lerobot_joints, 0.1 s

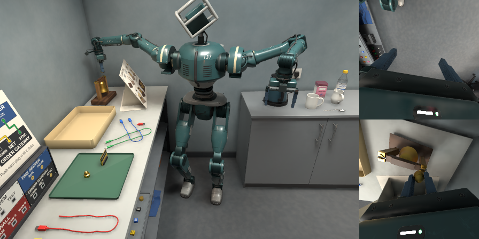R joints 60 127 -85 49 -64 87 -27, -45 -786 228, 1 0 -100, -77 -64 -1, 26. L joints 34 113 -30 119 110 -86 16, 295 454 238, 0 0 -100, 0 100 0, 110. Torso joints 381. Base. Camera 1426 351 750, -82 -30 -49, -32 95 -4
{"right_j1.pos": 60.4, "right_j2.pos": 126.6, "right_j3.pos": -84.5, "right_j4.pos": 49.3, "right_j5.pos": -64.2, "right_j6.pos": 87.4, "right_j7.pos": -27.0, "right_grip.pos": 23, "left_j1.pos": 34.2, "left_j2.pos": 113.1, "left_j3.pos": -30.2, "left_j4.pos": 118.9, "left_j5.pos": 109.6, "left_j6.pos": -86.1, "left_j7.pos": 15.8, "left_grip.pos": 100, "t1.pos": 381.0, "forward.pos": 0.0, "left.pos": 0.0, "turn_left.pos": 0.0}

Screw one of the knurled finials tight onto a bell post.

{"right_j1.pos": 61.7, "right_j2.pos": 125.2, "right_j3.pos": -86.6, "right_j4.pos": 46.0, "right_j5.pos": -64.5, "right_j6.pos": 86.8, "right_j7.pos": -28.6, "right_grip.pos": 0, "left_j1.pos": 34.1, "left_j2.pos": 113.1, "left_j3.pos": -30.1, "left_j4.pos": 118.9, "left_j5.pos": 109.5, "left_j6.pos": -86.1, "left_j7.pos": 15.8, "left_grip.pos": 100, "t1.pos": 381.0, "forward.pos": 0.0, "left.pos": -0.1, "turn_left.pos": 0.0}
